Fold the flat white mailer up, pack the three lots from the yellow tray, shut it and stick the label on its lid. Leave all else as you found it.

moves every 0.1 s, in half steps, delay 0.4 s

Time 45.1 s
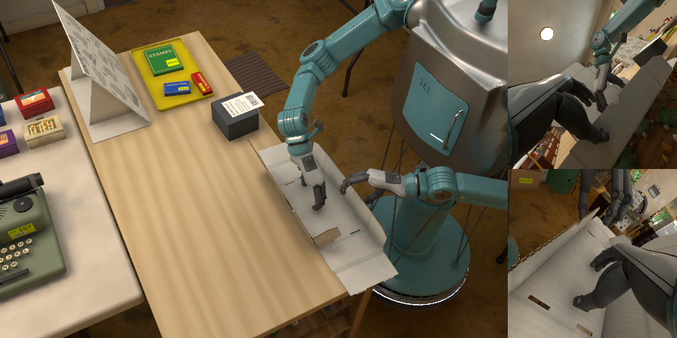C549 R540779469500600499541499409070t517504624i521590625m504589625e548731558 L565763458436577506576564493060t511498624i521423625m504422626e686750446

Rt499501500
L500500498504498499500
L505498491516496498500
Rt499501500 L510494486528492498500
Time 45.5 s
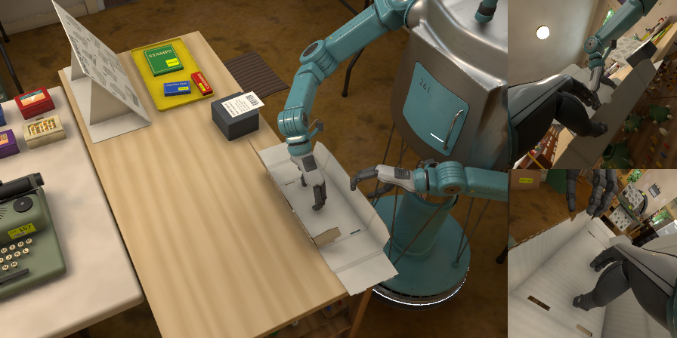C549 R540779469500600499541499409070t517504625i521590625m504589625e548731558 L573764462439579506578562492047t515485624i521423625m504422626e692747450

Rm501501500 L515494482532490497500
Rt498501500 L523494476534490497500
L536498467534492497500
L548504457534490497500
L561508449534490497500
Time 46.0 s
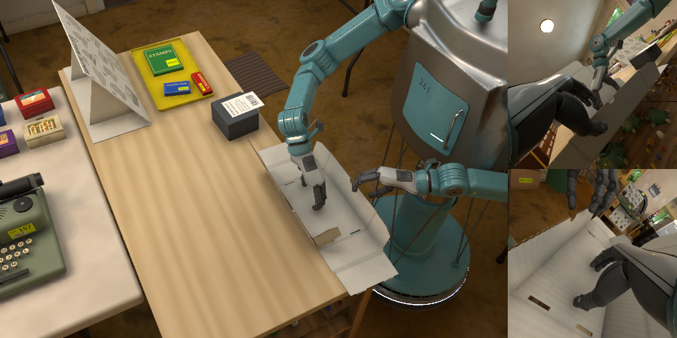C549 R540779469500600499541499409070t516504624i521590625m504589625e548731558 L574763461439578513579561501046t515484624i521423625m504422626e694746449

Rt498501500m501501501 L571512443534490499500
L574514441534490499500
Rt497500500 L569516443534490497500
L549522459534492497500
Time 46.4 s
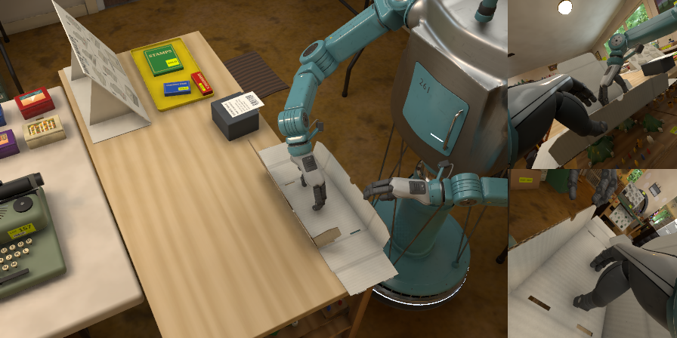C549 R540779469500600499541499409070t516505624i521590625m504590625e548731558 L580762455440575526580557519046t515484624i521423625m504422626e702741444

L527530476532492497500
L508538489532490497500
Rt497501500 L496542499534490495500
L489544506534490495500
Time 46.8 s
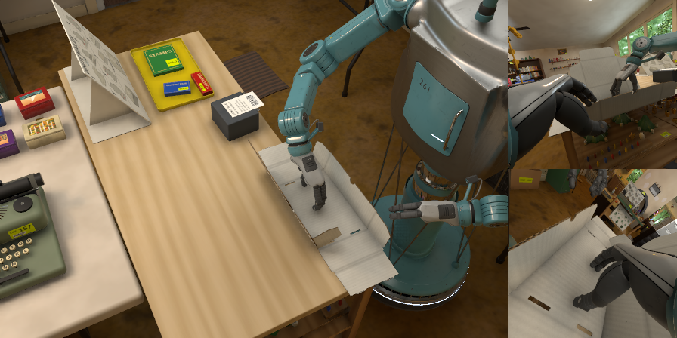C549 R540779469500600499540499409070t516504624i521589625m504590625e548731558 L597764442438567542578547541046t515484624i521423625m504422626e714725426

Rm501501501 L483540507530492498500
Rt496501500m501501502 L471520492520498499500
L458498476508504499500
L451488467500506498500
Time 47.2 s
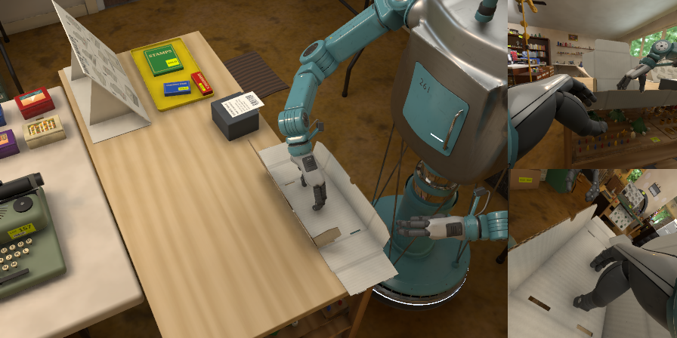C549 R540779469500600499540499409070t516504624i521589625m504589625e548731558 L600771439437556553576533556046t515484624i521423625m504422626e712722417

Rm501501501 L449486469500508500500
L445488482505516503500
Rt498500500 L443492494509526507500
Rt499500500 L447494508513530508500
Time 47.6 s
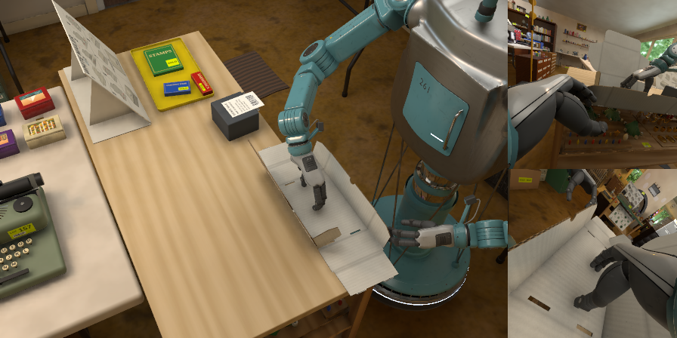C549 R540779469500600499540499409070t514504624i521589625m504589625e548731558 L594775438436548560575523562046t515484624i521423625m504422626e705726413

L454496519518528510500i500498500
L464500532520522511500
L473504538522514511500i501497500
L484504529515508506500
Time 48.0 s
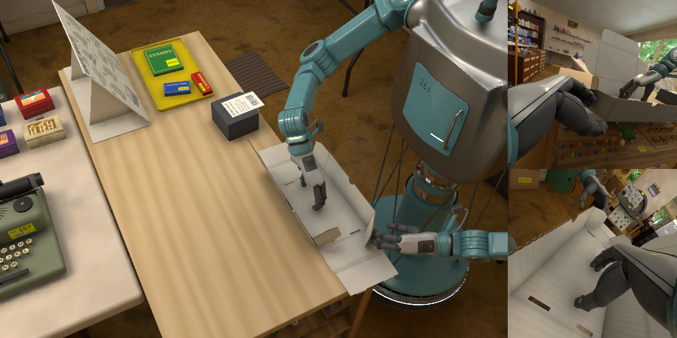C549 R540779469500600499540499409070t514504624i521589625m504589626e548731558 L583773435443544569582523553046t515484624i521424625m504423626e690724399

hold
Rt500501500
Li500500501
Rm501502500 Lt500497500i500502500m500503499
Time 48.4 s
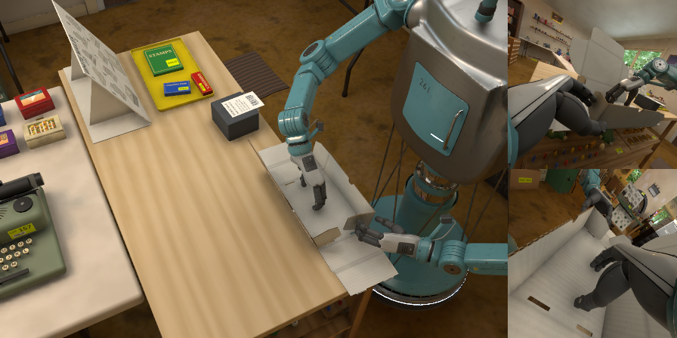C549 R540779469500600499540499409070t514504624i521589625m504589626e548731558 L575772441452529583587523543046t515484624i521423625m504423626e674725393

L497502507502500502500t500492500i500508500m500509500
L494502515505502503500t500488500i499513500m500512500
L493502519507502503500t500489500i499512500m500511500
Rt501500500 L492502515507502503500t500497500i500499500m500505500
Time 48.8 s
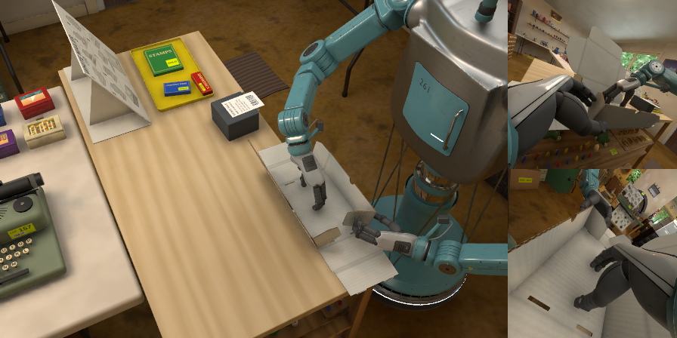C549 R540779469500600499541499409070t514504624i521589625m504589625e548731558 L575772443453527584588522542047t515484624i522421626m504423626e673726393

L494502513t501496499i500503499m500501499
L494500511t502484495i500511497m500503498
Ri501500500m500501501 L495500509t503472489i499520493m501507496
L495500509502500500500t503473489i499518494m501508497
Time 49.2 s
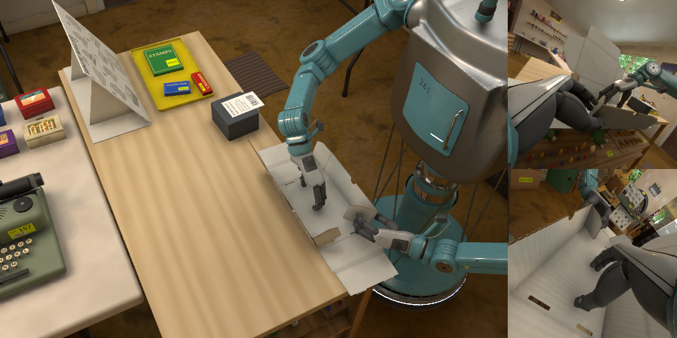C549 R540779469500600500541500409070t514505624i521589625m504590625e548731558 L574772446453523585588523542025t515474625i521433626m504435625e671728394

L495500507t503478491i499515495m500509498
L495500507t503483494i500513496
L496500511500500502500t502484495
Rm501502502 L496500513t502488496i500509497m500501500
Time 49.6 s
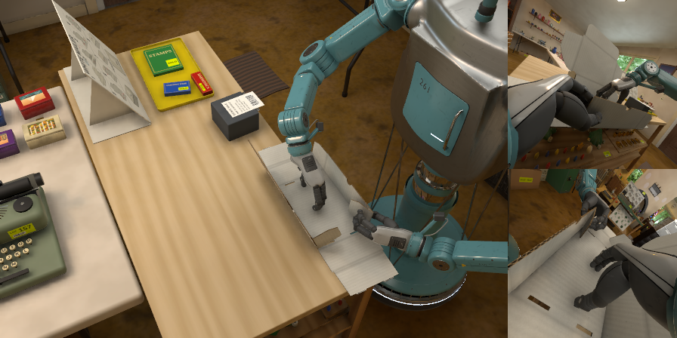C549 R540779469500600499541499409070t515505624i521589625m504590625e548731558 L573773448454522586588523542005t515461620i520442622m504440622e670730395

Ri499500500 L495500509t500495499i500505499m500499501
Rt502502501 Lt500499500i500502500m500498501
Rm500505502 Lt500502501i500501500m500497501
Lt500503501i500499500m500497501
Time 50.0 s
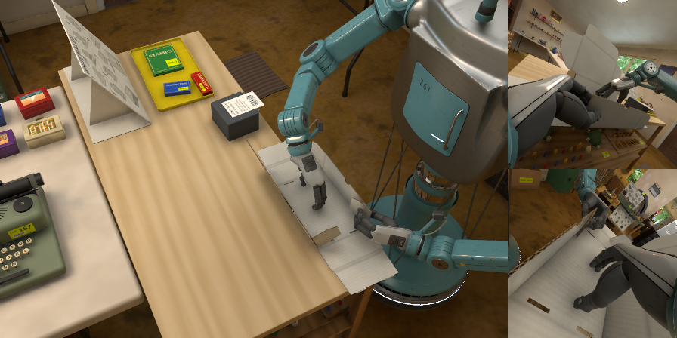C549 R540779469500600499541499409071t514503624i522589625m504588625e548731558 L573773449453521586588523542002t516461621i521443623m504445622e670730396

Rt502503500m500506501 Lt499503501i500498501m500497502
Rm500506501 Li500499501m500500502
Rm500506501
Rm500507501 Lm500501500
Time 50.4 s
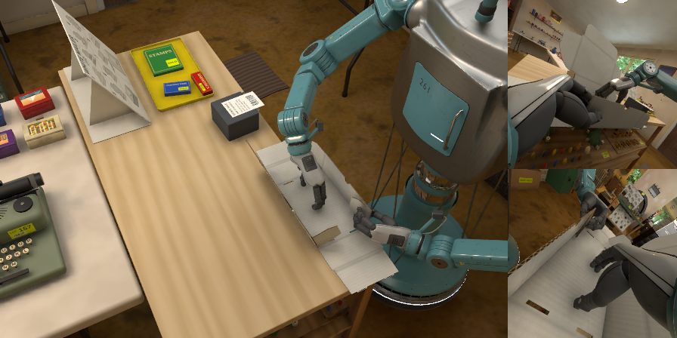C549 R540779469500600499541499409070t515503625i521589625m505587626e548731558 L573772450453520586588523542006t515464623i521442624m504443623e670731397

hold
Rt502503500m499507501 L499500494
L500500486t500500499i500499500m500499500
Rm499507500 L499500482500500498500t500501500m500498500
